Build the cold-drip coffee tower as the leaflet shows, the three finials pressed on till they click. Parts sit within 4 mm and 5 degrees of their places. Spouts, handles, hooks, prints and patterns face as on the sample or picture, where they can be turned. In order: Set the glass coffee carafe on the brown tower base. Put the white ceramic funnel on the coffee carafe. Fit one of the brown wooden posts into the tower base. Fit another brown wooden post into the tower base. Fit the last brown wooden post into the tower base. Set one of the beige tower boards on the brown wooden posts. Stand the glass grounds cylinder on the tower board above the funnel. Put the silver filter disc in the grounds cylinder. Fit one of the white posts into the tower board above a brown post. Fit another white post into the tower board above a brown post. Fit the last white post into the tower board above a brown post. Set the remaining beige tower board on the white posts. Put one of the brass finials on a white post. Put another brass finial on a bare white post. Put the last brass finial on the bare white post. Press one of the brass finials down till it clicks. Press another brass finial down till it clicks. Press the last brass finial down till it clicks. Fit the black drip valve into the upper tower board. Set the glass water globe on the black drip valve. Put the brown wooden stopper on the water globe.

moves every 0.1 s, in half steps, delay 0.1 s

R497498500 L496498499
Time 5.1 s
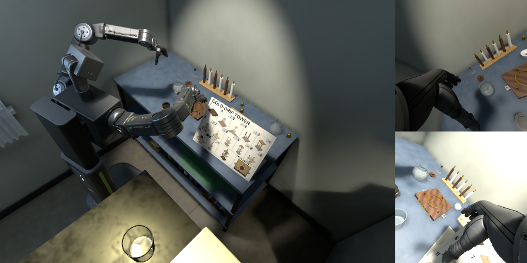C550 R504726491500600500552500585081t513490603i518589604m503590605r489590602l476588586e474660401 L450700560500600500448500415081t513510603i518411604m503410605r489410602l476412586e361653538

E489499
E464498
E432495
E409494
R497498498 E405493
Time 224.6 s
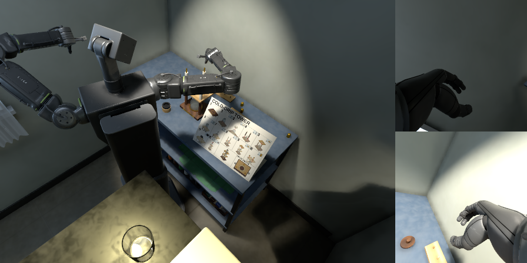C550 R531712578491592537516465592032t512517604i520561605m505561606r492534556l482533550e541662465 L339666526480595525557532425033t512483605i520438606m506438605r491466555l482467550e319618435

R646448420505520466500e482428432
R590460448503512476500
R544476472
hold
hold
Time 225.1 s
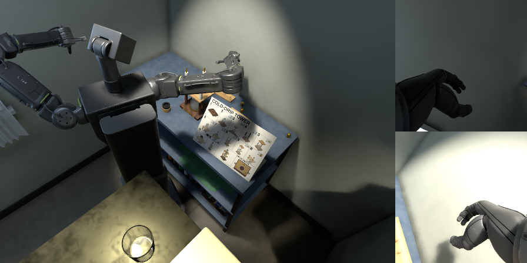C550 R556704565513591540519459589032t513517604i520561605m505561606r492534556l482533550e538652456 L338666526480595525557532425033t512483605i520438606m506438605r491466555l482467550e319618435

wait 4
R498498496
R496498497
hold
hold
hold
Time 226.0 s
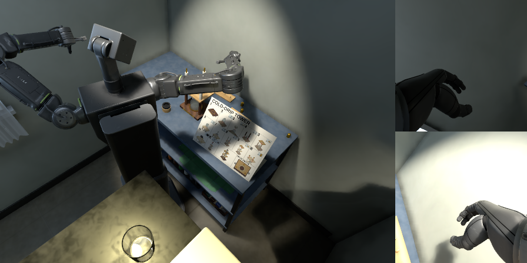C550 R556704565514591539519459589032t513517604i520561605m505561606r492534556l482533550e538652456 L338666526480595525557532425033t512483605i520438606m506438605r491466555l482467550e319618435

hold
R499502494498500501500
R499512489496500505500
R499526480490502507500e494472510
R500540470486504512500e490458519
R503554458480508517500e484442529
R508562446475512522500e477430542
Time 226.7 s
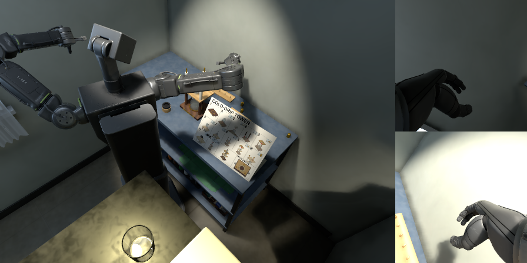C550 R556708563511593535521463591032t513517604i520561605m505561606r492534556l482533550e537649457 L338666526480595525557532425033t512483605i520438606m506438605r491466555l482467550e319618435

R515564433473518521500e469420553
R524562422471524522500
R533554412470530520500e455418578
R542542408473534517500e450424590
R551528408475538513500e445434597
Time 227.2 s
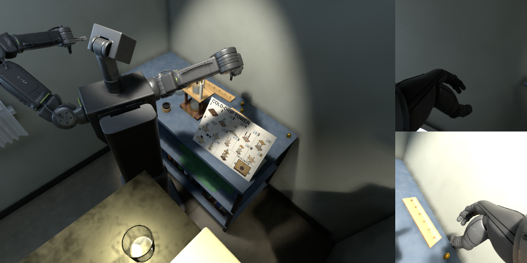C550 R559721549499599516537485592032t513517604i520561605m505561606r492534556l482533550e531634467 L338666526480595525557532425033t512483605i520438606m506438605r491466555l482467550e319618435

R557514411479538507500e444448600
R558500417483538502500e446462599
R554488426487536498500e449474592
R550480437490532494500e453484582
R542478451494526492500e461494568
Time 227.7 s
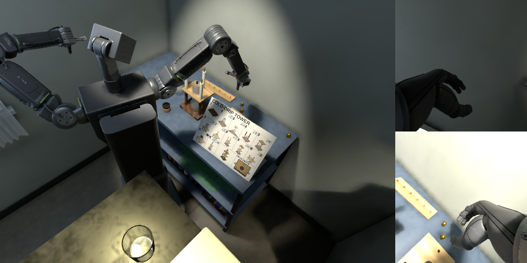C550 R571724530496600503563501578032t513517604i520561605m505561606r492534556l482533550e518622490 L338666526480595525557532425033t512483605i520438606m506438605r491466555l482467550e319618435

R533480464494518492500e469498553
R522484477497512495500e480500535
R513490486e490500519
R505494493
hold
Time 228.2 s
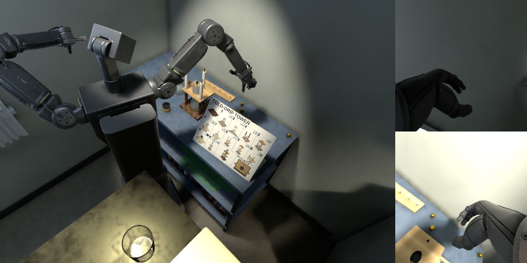C550 R577721524500600500571500570032t513517604i520561605m505561606r492534556l482533550e514622497 L338666526480595525557532425033t512483605i520438606m506438605r491466555l482467550e319618435

hold
hold
R499516498t500495500i500505500m500505499
R499538498t500490500i500510500m500510499
R499570498t500485500i500515500m500515499
R498596501499500498500t500483500i500516500m500517500
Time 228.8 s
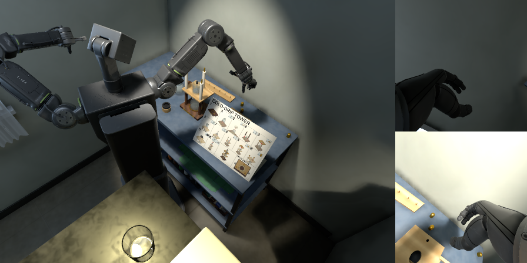C550 R577724524500600500571500570044t512511604i520568605m505568605r492534556l482533550e517625498 L338666526480595525557532425033t512483605i520438606m506438605r491466555l482467550e319618435

R498616501m500512500
R499626498
R499630498
R498632496
R497628495
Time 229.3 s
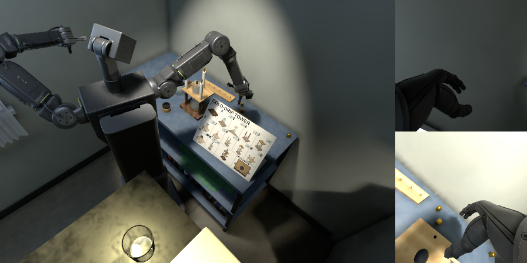C550 R577749525500600499571501570073t512496604i520582605m505582605r492534556l482533550e525644504 L338666527480595525557532425033t512483605i520438606m506438605r491466555l482467550e319618435

R499616494
R500592496
R499564498
R499536498
R499518498
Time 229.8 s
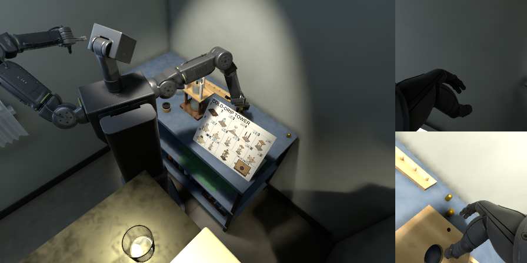C550 R577769525500600499571500570073t512496604i520582605m505582605r492534556l482533550e530659505 L338666526480595525557532425033t512483605i520438606m506438605r491466555l482467550e319618435

hold
R499502498
hold
hold
hold
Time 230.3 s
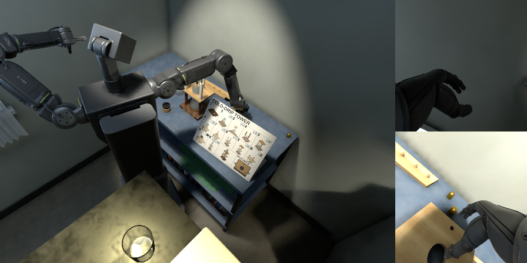C550 R577772525500600499571500570073t512496604i520582605m505582605r492534556l482533550e530662504 L338666526480595525557532425033t512483605i520438606m506438605r491466555l482467550e319618435

R499516498
R497534499500502500500
R497546499
R497544499
R499532498
R499518498
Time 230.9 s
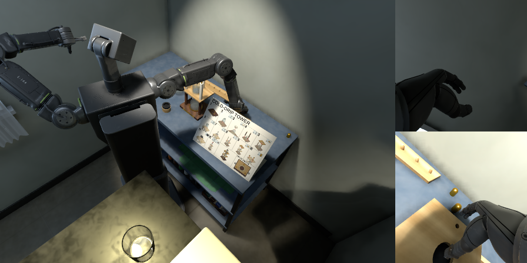C550 R577779525500600499572500570073t512496604i520582605m505582605r492534556l482533550e531669503 L338666526480595525557532425033t512483605i520438606m506438605r491466555l482467550e319618435

hold
R498502496
hold
hold
hold
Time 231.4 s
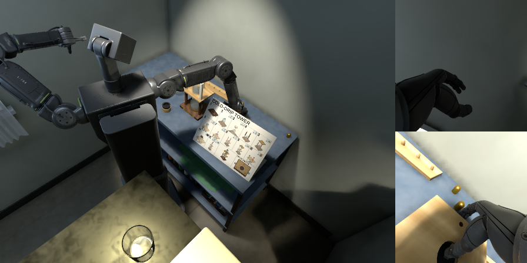C550 R577781525500600499572500570073t512496604i520582605m505582605r492534556l482533550e532670503 L338666526480595525557532425033t512483605i520438606m506438605r491466555l482467550e319618435

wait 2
R499498498t500505500i500494500m500494500
hold
Rt500505500i500494500
Rt500505500i500494500m500495500
Rt500505500i500494500m500495500
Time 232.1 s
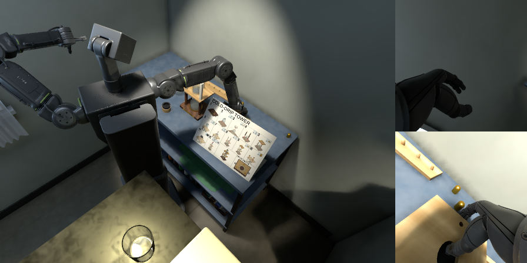C550 R577781525500600499572500570061t513502604i520574605m505576605r492534556l482533550e532670503 L338666526480595525557532425033t512483605i520438606m506438605r491466555l482467550e319618435

Rt500505500i500494500m500495500
Rt500505500i501500500m500495500
Rt500499500i500501500m500495500
Rt500508500i500496500m500497500r500500499
Rt501526497i499486499m500489498r500500498l500500498
Rt503542489i498479497m500482495r500500497
Rt504546486i498477496m500479494l501500498
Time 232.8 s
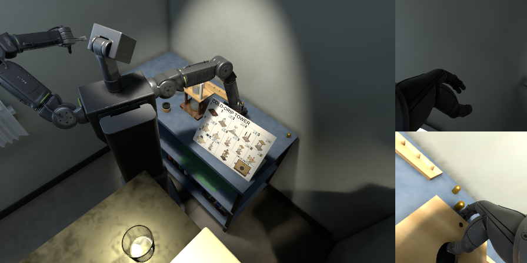C550 R577781525500600499572500570052t512506605i520571605m505571605r492534555l482533549e532670503 L338666526480595525557532425033t512483605i520438606m506438605r491466555l482467550e319618435

R499488498t504545485i498475495m499477493r500500498l501501498
R499472498r500500498
R501450502r500500498l500500498
R502432504r500500498l500500498
R505412513
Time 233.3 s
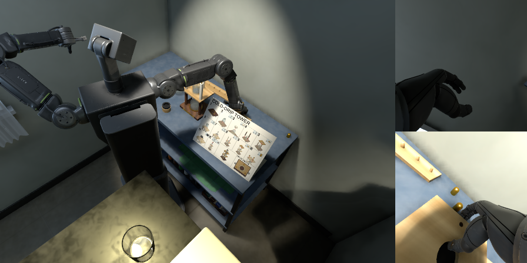C550 R577778525500600499572500570051t512507605i520571605m505571605r492534552l483534546e531667504 L338666527480595525557532425033t512483605i520438606m506438605r491466555l482467550e319618435

R508396523r500500498l500500498
R506382533
R506372542r500501498l500501498
R500368547
R495366550
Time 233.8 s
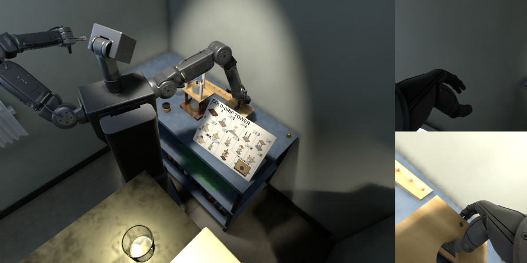C550 R578754532501600499572500570051t512507605i520571605m505571605r492534549l482534543e526645504 L338666527480595525557532425033t512483605i520438606m506438605r491466555l482467550e319618435

R487368552
R478370552r499501499l500501500
R467370549
R456372546
R446376542
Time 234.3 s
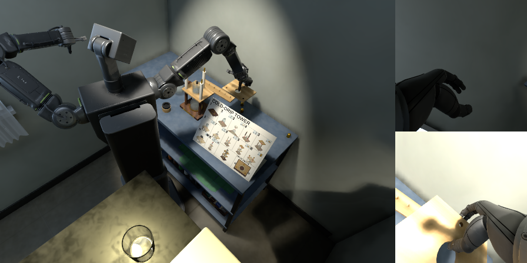C550 R575727543501600499572500570051t512507605i520571605m505571605r491535547l482535543e520626493 L338666526480595525557532425033t512483605i520438606m506438605r491466555l482467550e319618435

R432380538
R421386535
R409392530
R400404526499498503500e471458445
R395416520e503484421
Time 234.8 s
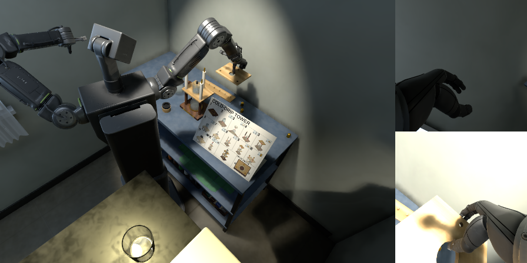C550 R560703551501600499572500569051t512507605i520571605m505571605r491535547l482535543e512613482 L338666526480595525557532425033t512483605i520438606m506438605r491466555l482467550e319618435

R406430511e527508415
R428446504e531516434
R449466502e524518460
R467482502e520516478
R480492501e518516486
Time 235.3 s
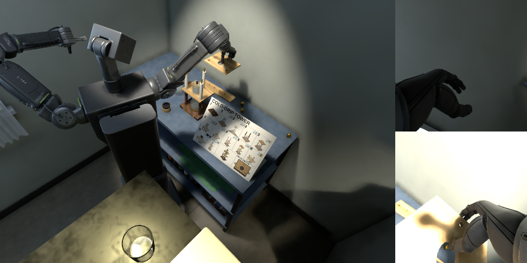C550 R545692553501600499572500570051t513507605i520571605m505571605r491535547l482535543e515614471 L338666526480595525557532425033t512483605i520438606m506438605r491466555l482467550e319618435

R491494500e517516489
Re518516491
Re516516492
Re517516493
R496498497e517518493
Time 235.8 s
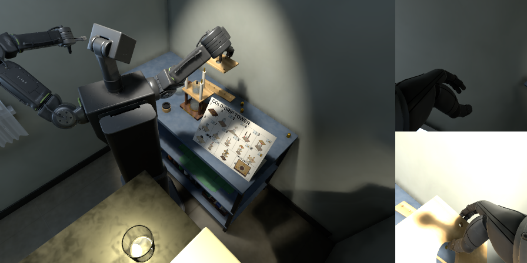C550 R543691554500600499571501570051t513507605i520571605m505571605r491535547l482535543e519617468 L338666526480595525557532425033t512483605i520438606m506438605r491466555l482467550e319618435

Re513514495
hold
hold
hold
R481494494e506508494
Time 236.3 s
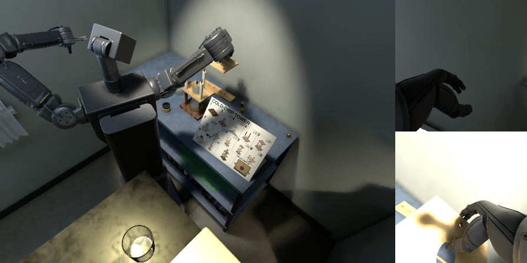C550 R542691554500600499571501570051t513507605i520571605m505571605r491535547l482535543e521619467 L338666526480595525557532425033t512483605i520438606m506438605r491466555l482467550e319618435

R460492494e512514489
R428490493e524528485
R406488493e533540489
R389498491e539550502
R384512491e531540520
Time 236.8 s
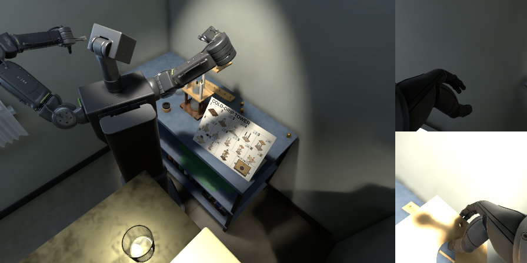C550 R531690553500600499571501570051t513507605i520571605m505571605r491535547l482535543e524623465 L338666526480595525557532425033t512483605i520438606m506438605r491466555l482467550e319618435

R400540492
R422564494499500503500
R452566496
R477556494
R491534496
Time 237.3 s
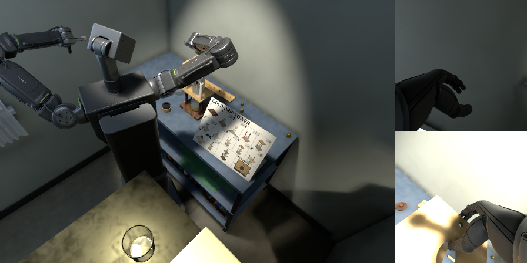C550 R514700553500600499572501570051t513507605i520571605m505571605r491535547l482535543e528629471 L338666527480595525557532425033t512483605i520438606m506438605r491466555l482467550e319618435

R497520495
hold
hold
Rt503544485r500501499
hold
hold
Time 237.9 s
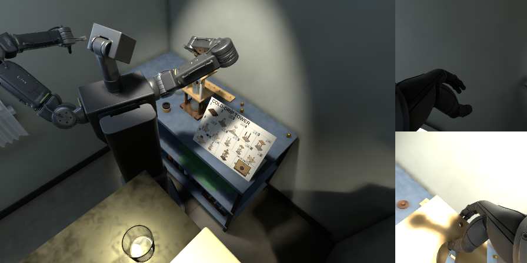C550 R513704552499600499571501570051t512507605i520571605m505571605r491536547l482535543e529630473 L338666526480595525557532425033t512483605i520438606m506438605r491466555l482467550e319618435

R498498496
hold
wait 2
R500498500
R503500501
hold
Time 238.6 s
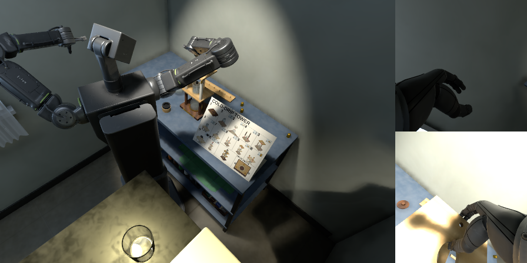C550 R513704552499600499571501570051t512507605i520571605m505571605r491536547l482536543e529631473 L338666526480595525557532425033t512483605i520438606m506438605r491466555l482467550e319618435

R501500497
R498506496502502499500
R498512496
R498514496
R498514496500500500500
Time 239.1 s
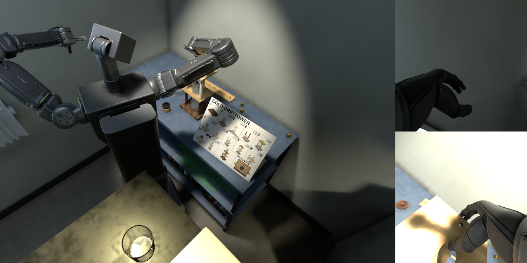C550 R513705553500600499572501569051t512507605i520571605m505571605r491536547l482536543e529631474 L338666526480595525557532425033t512483605i520438606m506438605r491466555l482467550e319618435

hold
hold
hold
hold
R501510497
R501522497
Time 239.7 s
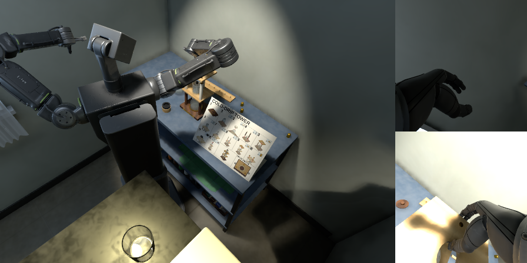C550 R513707553500600499572501569051t512507605i519571605m505571605r491536547l482536543e530632475 L338666526480595525557532425033t512483605i520438606m506438605r491466555l482467550e319618435

R501532497
R499532498
R499522498
hold
R500502496
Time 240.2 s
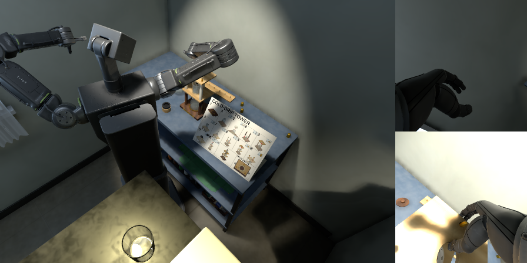C550 R514713553500600499572501569051t512507605i519570605m505571605r491536547l482536543e530634478 L338666527480595525557532425033t512483605i520438606m506438605r491466555l482467550e319618435

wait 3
R499498498t502524496i499487499m500488498
R499494498t500501500i500500501m500499500
R499480498t500499500i500501500m500501500
R501472497t500499500i500502500m500502500
R514496497500504500500t500499500i500502500m500502500
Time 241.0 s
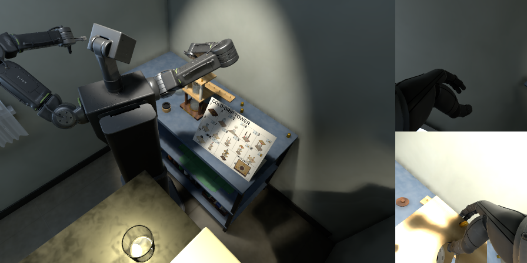C550 R514713553500600499572501569055t512505604i519572606m505572605r491536547l482536543e530634477 L338666526480595525557532425033t512483605i520438606m506438605r491466555l482467550e319618435

R533532498500508500500t500499500i500503500m500503500
R565560499500510500500t501492499i500508500m500508500r500499503l500498502
R594568502500512500500t501492499i500510499m500510500l500499502
R617562503502514499500t501496500i500506500m501507500r500498506l500498504
R627554505501516497500t499500501i500501500m501502500r500500504
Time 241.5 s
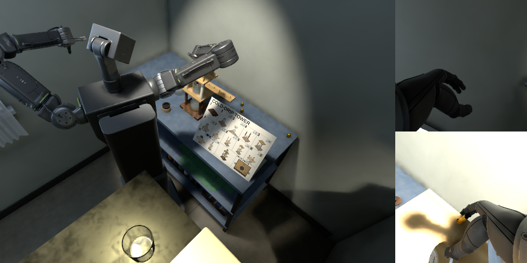C550 R522718553499600499575501566071t513496603i520580606m505580605r492535549l482534544e531635478 L338666526480595525557532425033t512483605i520438606m506438605r491466555l482467550e319618435

R636552505501516497500t497504501i500498500m500498500r500500504
R510508506499500503500t490509503i501500500m500499500r500500502l500500501 B500500500
R505510513498496505500t484515505i500501500r500500502l501500501 B500499499
R506510511t483515504m500501500l501500501 B500499499
Rt481521505r500500501l500500501
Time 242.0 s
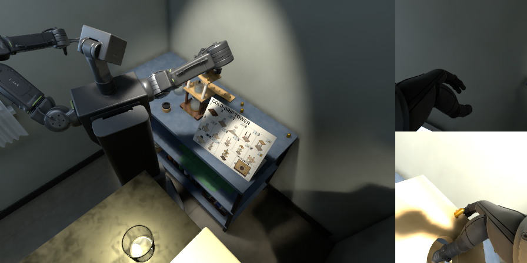C550 R529720552500600501579499562081t529483600i520582605m505581605r492534554l482533548e531636478 L335667524481595526558532425033t512483605i520438606m506438605r491466555l482467550e320617437

Rt479523505r500499501l500500501
Rt482522503l500500501
R515508503t482522502
R517508502t482522502l500500501
R517508502t481522501 L513496502
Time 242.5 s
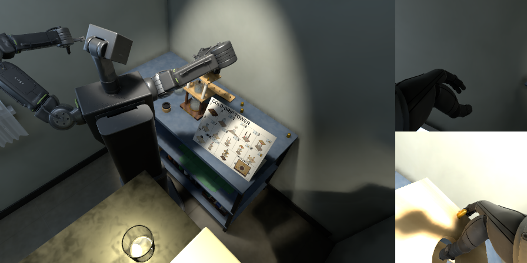C550 R527720553499600501578500562077t519492603i520582605m505582605r492534555l482533549e532636478 L337666526480595525558532425033t512483605i520438606m506438605r491466555l482467550e319618436

Rt482521500
R516506501
R513506500t485522501
R513506500
R513506500t487521501
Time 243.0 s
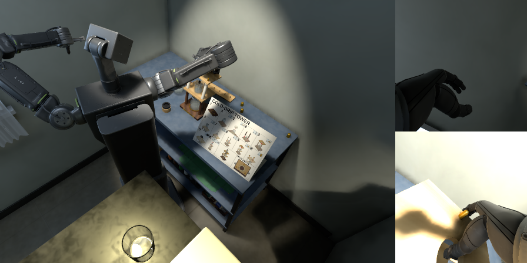C550 R526720553499600501579500562074t513495604i520582605m505582605r492534555l482533550e531636478 L337666526480595525558532425033t512483605i520438606m506438605r491466555l482467550e319618435

R512504498
R511504499t488521501
R507502501498494501500
R501498502498492501500
R496494502498490501500
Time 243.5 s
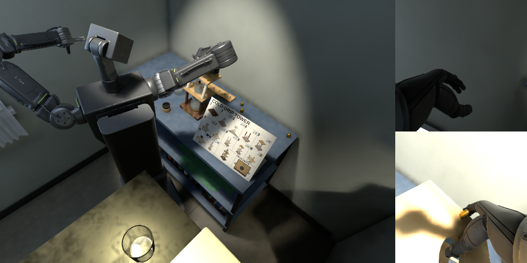C550 R526720553499600501578500562071t511498605i520582605m505582605r492534555l482533550e531636478 L337666526480595525558532425033t512483605i520438606m506438605r491466555l482467550e319618435

R495490503497490504500
R495486503497490504500t492514499
R493482504499490503500t494511499
R493478504498490501500t496507499
R490476503498490501500t498503500
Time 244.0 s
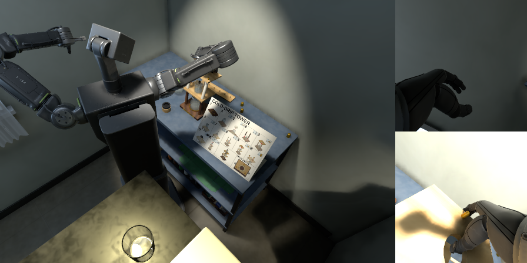C550 R523718553499600500575501566062t506507605i520582605m505582605r492534556l482533550e531635477 L338666526480595525558532425033t512483605i520438606m506438605r491466555l482467550e319618435

R490476503498492501500t499500500
R489480501t502497500
R491484500500496500500t503496500
R495490498500496500500t504494500
R496494497t504494500
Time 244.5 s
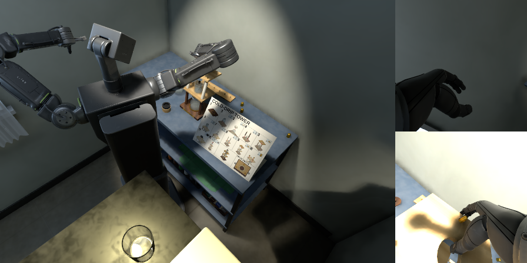C550 R522714554500600499571501570065t507504605i520582605m505582605r492534556l482533550e530633476 L338666526480595525557532425033t512483605i520438606m506438605r491466555l482467550e319618435

Rt504494499
Rt503495499
Rt502497499
hold
Rt501499500
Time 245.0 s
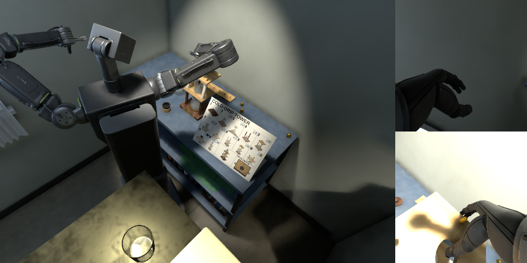C550 R521714554499600499570501571072t512497604i520582605m505582605r492534556l482533550e530633476 L338666526480595525558532425033t512483605i520438606m506438605r491466555l482467550e319618435

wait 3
R496492500
R493488504502500499500
hold
R496492500
hold
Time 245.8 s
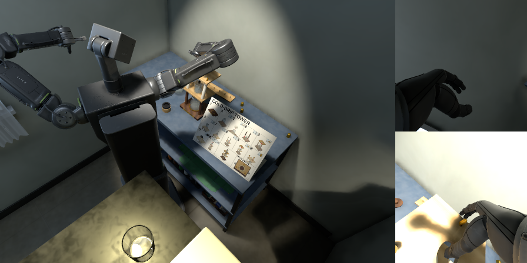C550 R521713555500600500571500571073t512496604i520582605m505582605r492534556l482533550e530633476 L338666526480595525558532425033t512483605i520438606m506438605r491466555l482467550e319618435

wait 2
Rt500503500i500498500m500497500
Rt500506500i500495500m500495500
Rm500495500
Rt500505500i500496500m500495500
Rt500505500i500495500m500495500
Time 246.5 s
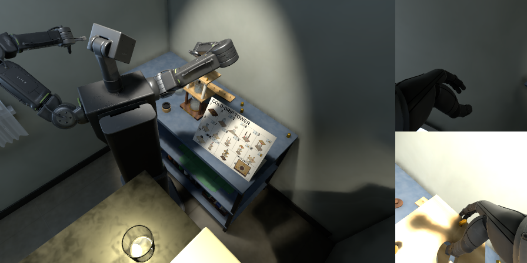C550 R521712555500600500571500571064t513501604i520578605m505578605r492534556l482533550e530633476 L338666526480595525558532425033t512483605i520438606m506438605r491466555l482467550e319618435

Rt500505500m500495500
Rt500505500i500496500m500495500
Rt500501500i500495500m500498500
Rm500501500
Rt500510500i500497500m500496500
Rt502528496i499489499m500487498r500500498l501500498
Rt503543488i499481497m500480495
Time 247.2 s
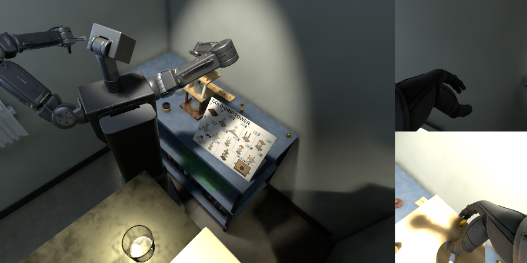C550 R521712555500600500571500571053t513506604i520572605m505572605r492534555l482533549e530633476 L338666526480595525558532425033t512483605i520438606m506438605r491466555l482467550e319618435

Rt504545486i499478497m500478494r500500497
R495498496t504546484i499476496m499476493l501500498
R491500496r500500498
R487500493t504545484r500500498l500500498
R485500492r500500498l500500498
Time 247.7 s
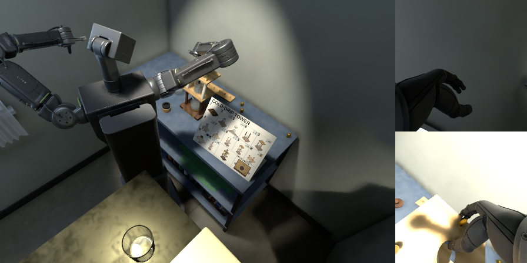C550 R520712555500600500571500571051t512508605i520571605m505572605r492533552l483533547e530633476 L338666526480595525558532425033t512483605i520438606m506438605r491466555l482467550e319618435

R485500492
R487500493r500500498l500500498
R490500494
R493500495
Rr500501498l500501499
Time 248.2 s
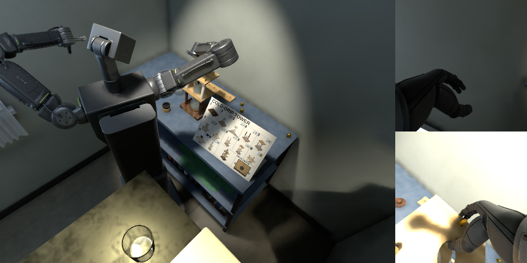C550 R517712554500600500570500571051t512508605i520571605m505572605r492533549l482533544e530633476 L338666526480595525558532425033t512483605i520438606m506438605r491466555l482467550e319618435

hold
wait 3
R493502495503502501500
R490502494502504499500t506545484i498476496r500501499l500501499
R486502491500504500500
R486502491500504500500
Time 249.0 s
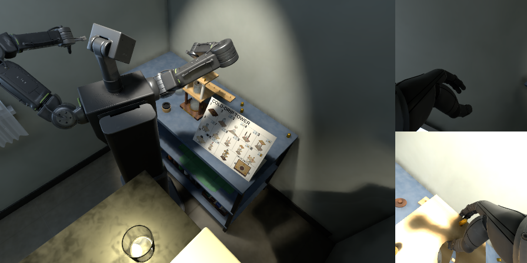C550 R516712553500600500571500570051t512508605i520571605m505572605r492534548l482534543e530633476 L338666526480595525558532425033t512483605i520438606m506438605r491466555l482467550e319618435

R485502492500504500500
R486502491500504500500
R490502494500504500500
R493502495
hold
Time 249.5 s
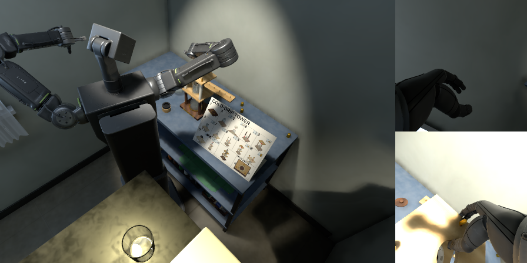C550 R514712552500600500573501568051t513508605i520571605m505572605r492535547l482535542e530633477 L338666526480595525558532425033t512483605i520438606m506438605r491466555l482467550e319618435

hold
hold
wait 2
R503502496500498500500
R503500496
R503500496502498499500
